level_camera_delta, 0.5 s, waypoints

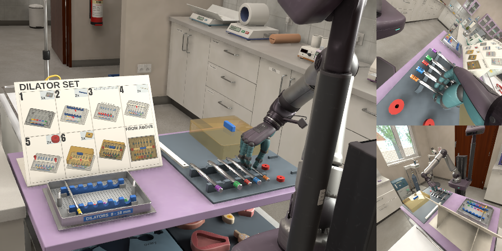R 257 635 1327, -6 100 -3, -87 -7 -48, 12, tips 15 33 124, 24 61 125, 6 60 125, -10 41 66, -22 39 59. Base. Camera 679, 3 36 93, 100 -8 0

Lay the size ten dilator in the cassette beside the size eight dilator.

R500505500500500500499t500503500i500498500m500498501r500500500l500500499 B500501500
